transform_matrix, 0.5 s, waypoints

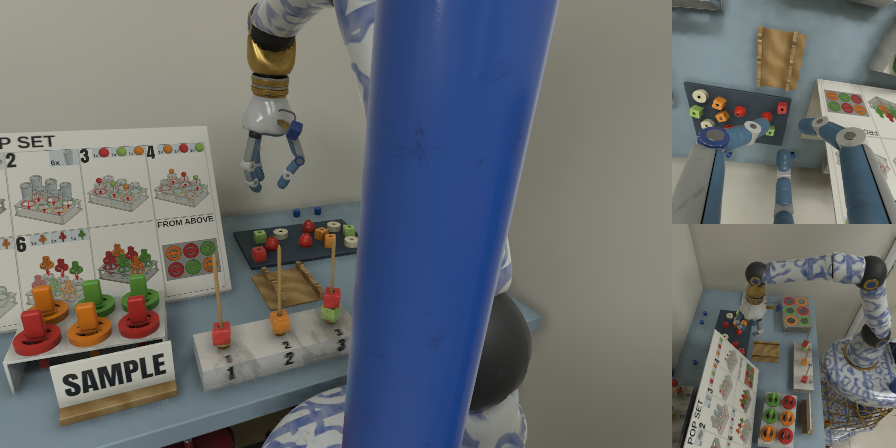R 557 22 190, 8 2 -100, 37 93 5, 39, tips 0 -27 147, 24 14 146, -24 13 146. Base. Camera -178 248 438, 82 -41 -40, -43 -90 5
matrix: -0.924 0.372 0.085 0.557 0.375 0.927 0.023 0.022 -0.070 0.053 -0.996 0.190; gripper: 0.039; thumb: 0.000 -0.027 0.147; index: 0.024 0.014 0.146; middle: -0.024 0.013 0.146
base: 0.000 0.000 0.000

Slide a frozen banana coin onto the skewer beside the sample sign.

matrix: -0.940 0.335 0.056 0.674 0.337 0.941 0.033 -0.046 -0.042 0.050 -0.998 0.092; index: 0.024 0.014 0.147
